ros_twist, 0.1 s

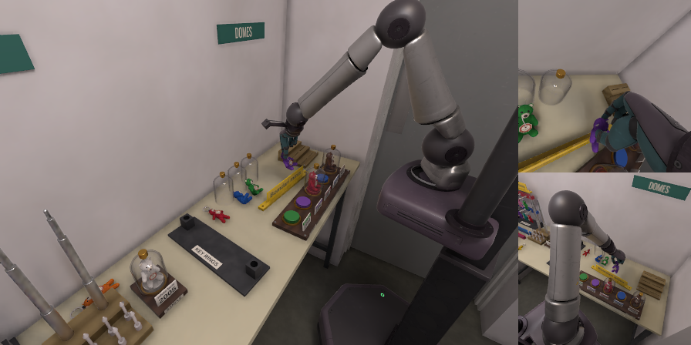R 552 107 1014, -1 -2 -100, 80 -60 0, 9, tips 15 30 124, 16 65 125, 6 43 73, -10 40 64, -22 39 58. Base. Camera -43 797 1499, 62 -57 -54, -68 -73 0

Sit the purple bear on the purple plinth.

twist: {linear: {x: -0.134, y: 0.115, z: -0.058}, angular: {x: -0.03, y: 0.02, z: 0.41}}
gripper: {position: 0.008}
thumb: {thumb_x: 0.000, thumb_y: 0.000, thumb_z: 0.000}
index: {index_x: 0.000, index_y: 0.000, index_z: 0.000}
middle: {middle_x: 0.000, middle_y: 0.000, middle_z: 0.000}
ring: {ring_x: 0.000, ring_y: 0.000, ring_z: 0.000}
little: {little_x: 0.000, little_y: 0.000, little_z: 0.000}
cmd_vel: {linear: {x: 0.000, y: 0.000}, angular: {z: 0.00}}
